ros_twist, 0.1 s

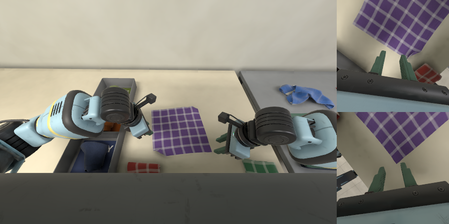R 334 -192 900, 13 27 -95, 93 -37 2, 37. L 402 83 912, 20 -24 -95, -89 -46 -7, 34. Base. Head 0 54. Camera 162 0 1353, 59 0 -81, 0 -100 0

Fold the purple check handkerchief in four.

right_twist: {linear: {x: 0.003, y: 0.067, z: -0.003}, angular: {x: -0.13, y: 0.12, z: -0.52}}
right_gripper: {position: 0.037}
left_twist: {linear: {x: 0.093, y: -0.063, z: -0.005}, angular: {x: 0.04, y: 0.09, z: 0.60}}
left_gripper: {position: 0.034}
cmd_vel: {linear: {x: 0.000, y: 0.000}, angular: {z: 0.00}}
head: {pan: 0.00, tilt: 0.00}
